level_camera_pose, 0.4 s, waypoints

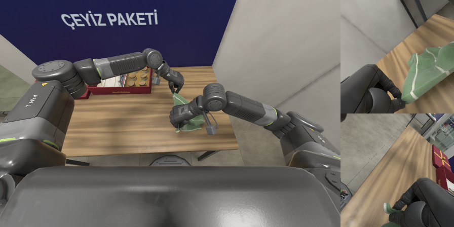R 36 488 207, 0 100 0, -100 0 -2, 0, tips 15 39 126, 17 52 126, 6 45 62, -10 43 56, -22 42 51. L 29 488 409, 0 100 1, -100 0 -2, 0, tips 15 -39 126, 17 -51 126, 7 -45 62, -10 -43 56, -22 -42 51. Base. Head 0 60. Camera 616, 0 87 49, 100 0 0
R509622302500600500400500498000t500500500i500500500m500500500r500500500l500500500 L507622352500600501400500498000t500500500i500500500m500500500r500500500l500500500 B500500500 E500500

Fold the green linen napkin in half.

R497611301499600500400499502000t502526490i504477490m500499501 L496611353500600500400500498000t503476490i504522491l501501500
